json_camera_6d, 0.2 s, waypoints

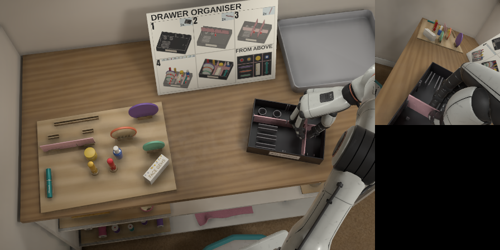R 383 27 1441, -7 59 80, -99 -15 3, 0, tips 22 58 176, 30 78 177, 6 78 176, -14 57 94, -31 56 85. Base. Camera 1391, -1 -41 -91
{"arm": {"position": [0.383, 0.027, 1.441], "rotation": [-0.136, 0.793, -0.594, -0.988, -0.149, 0.028], "gripper": 0.000, "thumb": [0.022, 0.058, 0.176], "index": [0.030, 0.078, 0.177], "middle": [0.006, 0.078, 0.176], "ring": [-0.014, 0.057, 0.094], "little": [-0.031, 0.056, 0.085]}, "base": [0.000, 0.000, 0.000]}

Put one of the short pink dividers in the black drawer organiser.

{"arm": {"position": [0.382, 0.029, 1.445], "rotation": [-0.136, 0.794, -0.593, -0.988, -0.149, 0.028], "gripper": 0.000, "thumb": [0.022, 0.065, 0.173], "index": [0.030, 0.075, 0.175], "middle": [0.006, 0.075, 0.174], "ring": [-0.014, 0.057, 0.094], "little": [-0.030, 0.056, 0.084]}, "base": [0.000, 0.000, 0.000]}
